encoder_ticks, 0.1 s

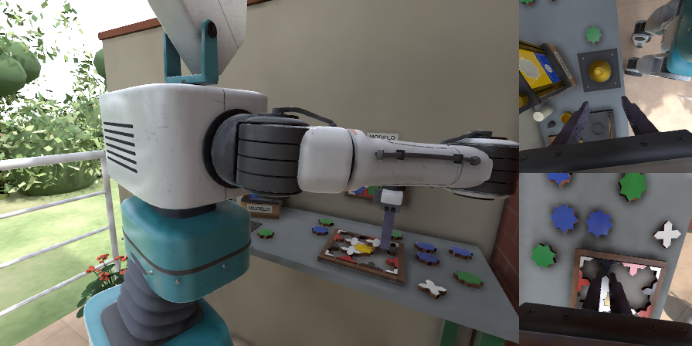R joints 86 38 -92 79 -93 85 -65, 544 -231 39, 0 0 -100, -96 -29 -1, 15. L joints 102 71 -77 135 110 -104 -5, 298 267 190, 0 0 -100, -95 -30 0, 70. Torso joints 378. Base. Camera -179 -454 390, 67 71 -22, 73 -69 2
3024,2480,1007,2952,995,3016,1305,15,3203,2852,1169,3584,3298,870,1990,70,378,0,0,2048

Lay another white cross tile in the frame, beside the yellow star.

3010,2476,1002,2945,987,3001,1301,30,3203,2852,1169,3584,3298,870,1990,70,378,0,0,2048
